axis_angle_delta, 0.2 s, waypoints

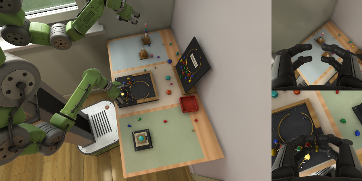R 349 -142 39, 48 -31 -82, -55 -84 0, 5, tips 18 -10 131, 18 11 131, -18 11 131, -18 -11 131. L 543 210 251, 47 33 -82, 57 -82 0, 22, tips 18 19 130, 18 -19 131, -18 -19 131, -18 19 131. Base. Camera 314 -494 804, 11 44 -89, 91 -40 -8

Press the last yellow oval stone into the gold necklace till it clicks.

right position: 0.1 -0.1 -0.2; rotation: -0.36 -0.89 0.27 0.1; gripper: 0.0; thumb: 0.0 0.3 0.0; index: 0.0 -0.5 0.0; middle: 0.0 -0.5 0.0; ring: 0.0 0.6 0.0
left position: 0.0 0.0 0.0; gripper: 2.3; thumb: 0.0 0.1 0.0; index: 0.0 0.0 0.0; middle: 0.0 0.0 0.0; ring: 0.0 0.0 0.0
base: 0.0 0.0 0.0
